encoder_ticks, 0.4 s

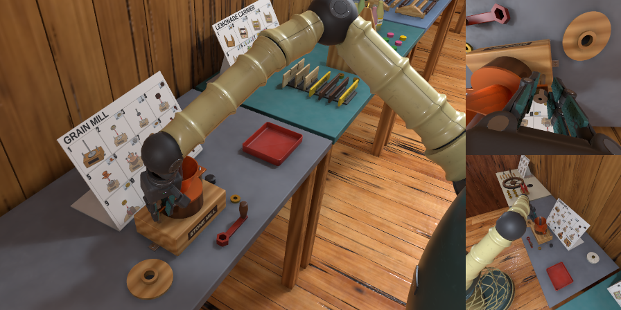R joints 127 15 52 94 -72 -69 -75, 803 -8 146, 24 -19 -95, 63 78 0, 25. Torso joints 557. Base. Camera 398 615 903, 25 -73 -63, -95 -33 0
3495,2219,2636,3122,1234,1265,1194,25,557,0,0,2048

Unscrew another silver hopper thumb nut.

3478,2127,2584,2969,1401,1142,1598,40,556,0,0,2048
